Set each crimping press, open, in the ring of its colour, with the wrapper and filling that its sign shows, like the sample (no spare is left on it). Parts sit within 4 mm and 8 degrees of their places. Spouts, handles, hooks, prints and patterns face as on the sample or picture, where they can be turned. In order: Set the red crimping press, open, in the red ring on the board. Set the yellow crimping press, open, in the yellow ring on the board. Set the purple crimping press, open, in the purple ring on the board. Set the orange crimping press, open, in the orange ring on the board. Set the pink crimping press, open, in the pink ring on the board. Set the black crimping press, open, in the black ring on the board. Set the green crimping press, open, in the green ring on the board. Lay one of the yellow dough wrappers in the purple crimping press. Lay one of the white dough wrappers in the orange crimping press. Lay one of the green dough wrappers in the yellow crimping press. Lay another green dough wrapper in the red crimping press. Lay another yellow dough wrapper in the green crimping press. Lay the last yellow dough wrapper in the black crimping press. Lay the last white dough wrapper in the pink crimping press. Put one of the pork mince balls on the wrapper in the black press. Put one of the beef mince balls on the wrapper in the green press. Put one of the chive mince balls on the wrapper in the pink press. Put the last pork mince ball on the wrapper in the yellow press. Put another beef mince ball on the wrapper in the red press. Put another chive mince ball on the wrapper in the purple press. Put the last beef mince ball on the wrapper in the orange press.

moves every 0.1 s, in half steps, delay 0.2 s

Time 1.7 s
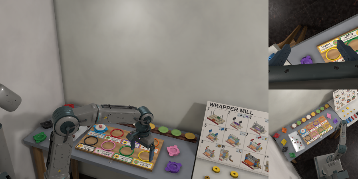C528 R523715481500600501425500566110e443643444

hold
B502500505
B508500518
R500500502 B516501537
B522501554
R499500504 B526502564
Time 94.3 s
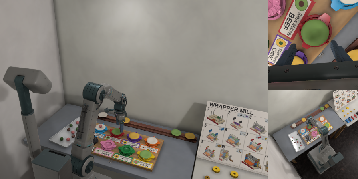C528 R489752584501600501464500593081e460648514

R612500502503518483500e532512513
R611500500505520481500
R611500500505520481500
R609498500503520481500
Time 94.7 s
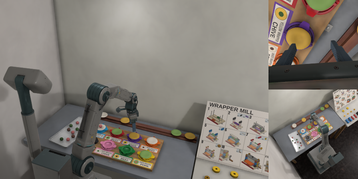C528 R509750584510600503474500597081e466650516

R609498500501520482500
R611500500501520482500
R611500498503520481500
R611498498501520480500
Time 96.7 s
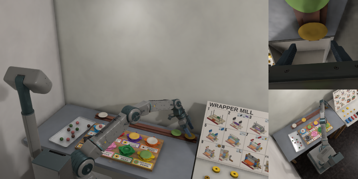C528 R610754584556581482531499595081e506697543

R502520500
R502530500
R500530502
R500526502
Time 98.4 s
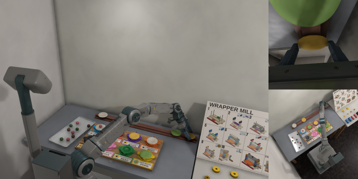C528 R610762584556581482531499595071e507700544

R448438480500504500500e457418485
R422450470500510500500
R405474463500516500500
R398492460498520500500
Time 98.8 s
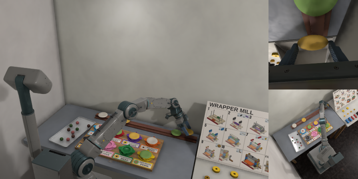C528 R603750581556581481533499594071e502690542

R396496456498522500500
R398498456500522500500
R396500456500522502500
R396500456498524502500
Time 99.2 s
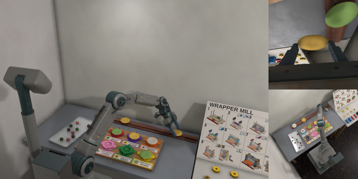C528 R581748572553580473546499589071e485673540

R396500456498524500500
R396500458500524500500
R396500458500524500500
R396500458498524500500
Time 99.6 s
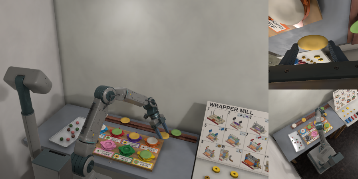C528 R559748563548581465560499580071e470662536

R396500458498522500500
R396500458500522500500
R396500458500524502500
R396500458500524502500
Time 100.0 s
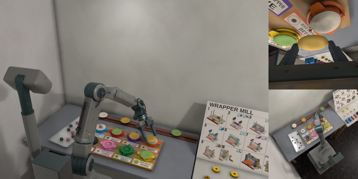C528 R537749554542581458572499569071e458655530

R396500460498522500500
R396508460498518500500
R405520465500514500500
R433536474
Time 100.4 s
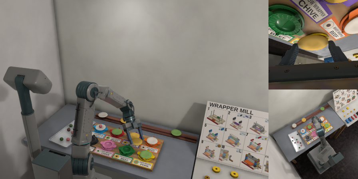C528 R515749544534581452582499557071e450649520

R461544486
R483540495498502502500e505508521
R496526499
R502512500
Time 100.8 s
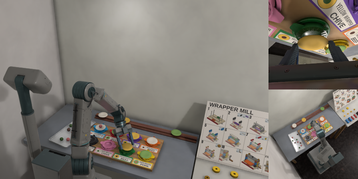C528 R503756540532581451584499553071e446647517

hold
hold
hold
R500500500500500500510
hold
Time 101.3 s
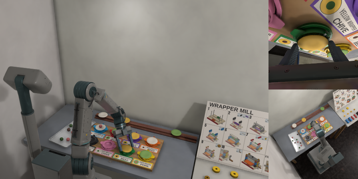C528 R502759539531581450585500553071e447648519

hold
hold
R500496500
R500482502
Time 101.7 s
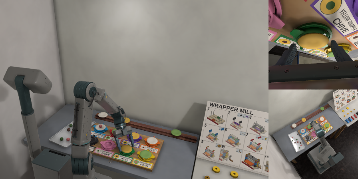C528 R502759539531581450585500553081e447648519

R501466508
R500458535504494501500
R497456567507486503500
R495472594511470508500
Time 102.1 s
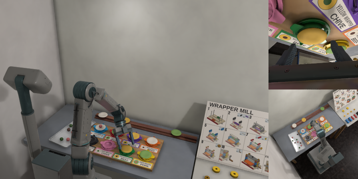C528 R502754541531581451585499553081e447647517

R494490610517454516500
R494500614520446521500
R492502615518446521500
R492504615516446524500
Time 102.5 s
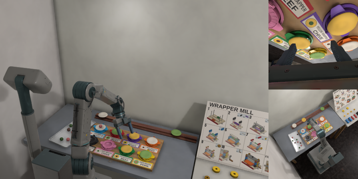C528 R501749562535588468568500573081e447647516

R491504617514444526500
R490504615513444528500
R488504613509444529500
R488504611506444527500
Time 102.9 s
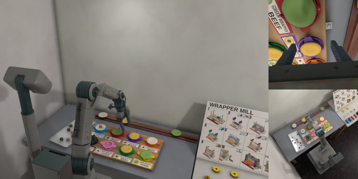C528 R498750586526596490534500594081e450650521

R487504609504446528500
R488510603500454526500
R489518593499462520500
R492526566500476512500
